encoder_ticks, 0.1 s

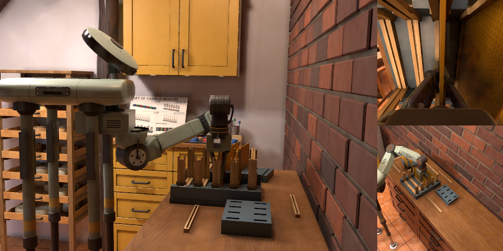R joints -29 107 66 115 64 103 7, 554 -211 73, 1 0 -100, 99 -17 1, 2. Torso joints 611. Base. Camera 439 -1553 411, 1 99 -12, 100 0 2
1717,3270,2795,3359,2775,3224,2127,2,611,0,0,2048

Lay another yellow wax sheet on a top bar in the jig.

1717,3270,2795,3359,2775,3224,2127,15,611,0,0,2048
